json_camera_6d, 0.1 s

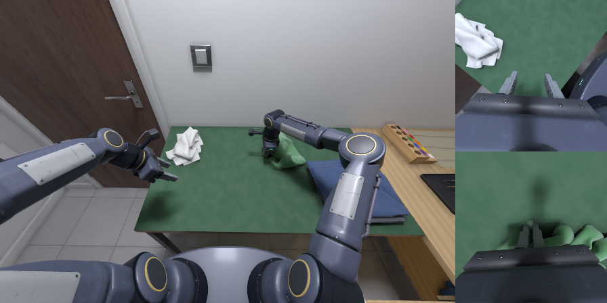R 190 16 842, 0 65 76, 2 -76 65, 7. L -199 69 574, 41 36 84, 56 63 -54, 56. Base. Head 0 49. Camera 1462, 0 -66 -75
{"right": {"position": [0.190, 0.016, 0.842], "rotation": [-1.000, -0.016, 0.011, 0.019, -0.757, 0.653], "gripper": 0.007}, "left": {"position": [-0.199, 0.069, 0.574], "rotation": [0.720, -0.692, -0.058, 0.558, 0.627, -0.544], "gripper": 0.056}, "base": [0.000, 0.000, 0.000], "head": [0.000, 0.851]}

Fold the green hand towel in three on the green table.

{"right": {"position": [0.189, 0.003, 0.826], "rotation": [-1.000, -0.016, 0.011, 0.020, -0.754, 0.656], "gripper": 0.008}, "left": {"position": [-0.198, 0.069, 0.574], "rotation": [0.720, -0.692, -0.058, 0.558, 0.626, -0.545], "gripper": 0.056}, "base": [0.000, 0.000, 0.000], "head": [-0.001, 0.851]}
